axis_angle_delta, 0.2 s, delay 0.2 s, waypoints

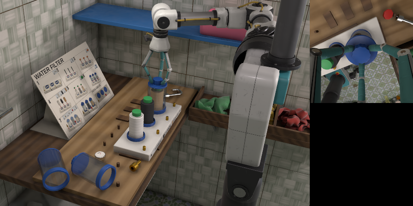R 452 -538 978, 0 -1 -100, -81 -58 0, 38, tips 0 -26 199, 22 12 199, -21 13 199. Base. Camera -25 841 1702, 29 -82 -50, -93 -36 5

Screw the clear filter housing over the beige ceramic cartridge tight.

position: -0.1 0.1 0.1; rotation: 0.01 0.01 1.00 7.7; gripper: 4.6; thumb: 0.0 -0.5 0.0; index: 0.4 0.3 0.0; middle: -0.4 0.3 0.0
base: 0.0 0.0 0.0
